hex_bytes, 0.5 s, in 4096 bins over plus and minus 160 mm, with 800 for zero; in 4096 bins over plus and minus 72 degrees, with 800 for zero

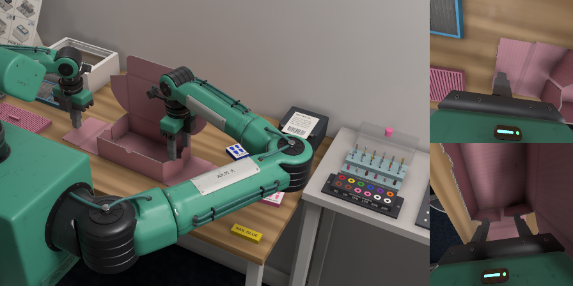R -65 917 1156, 1 100 0, 46 0 89, 57. L -380 963 1325, 0 100 0, 88 0 -48, 0. Base. Camera 993, 2 61 79, 100 -4 0

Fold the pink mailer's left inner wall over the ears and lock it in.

8047FD7FE8008008007A78636A08DD7FE7FE819FFF800800800
